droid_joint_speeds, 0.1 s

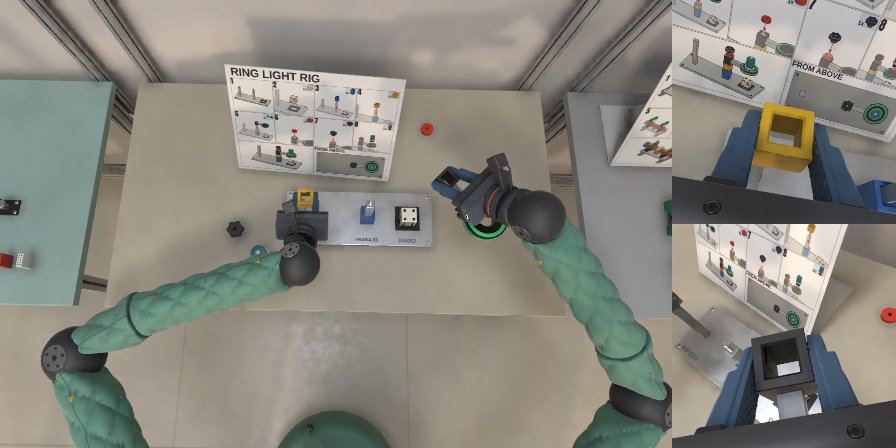R joints 81 46 -55 98 -95 68 3, 901 -189 299, 54 56 -63, 72 -69 0, 36. L joints 86 39 -77 111 37 -81 -109, 889 106 176, 83 1 -55, 1 -100 0, 36. Torso joints 533. Base. Camera 587 29 1106, 25 0 -97, 4 -100 1

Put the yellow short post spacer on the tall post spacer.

[0.00, 0.00, 0.00, 0.00, 0.00, 0.00, 0.00, 1.00, 0.06, -0.37, -0.02, -0.15, -0.03, -0.19, 0.11, 0.77, 0.001, 0.000, 0.000, 0.00]
